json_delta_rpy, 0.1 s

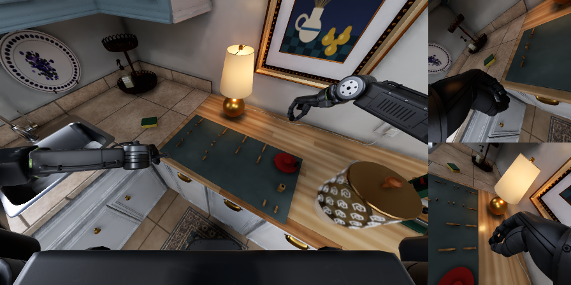R 561 -333 267, -6 14 -99, 91 42 1, 10, tips 12 27 105, 21 52 106, 6 48 105, -8 36 47, -18 35 43. L 434 234 143, 0 0 -100, -93 -36 0, 11, tips 12 -26 104, 20 -50 106, 4 -49 105, -8 -35 48, -18 -35 43. Base. Head 0 52. Camera 118 -12 662, 62 1 -78, 0 -100 -1

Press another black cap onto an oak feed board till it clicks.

{"right": {"grip": 0.00}, "left": {"grip": 0.00}}
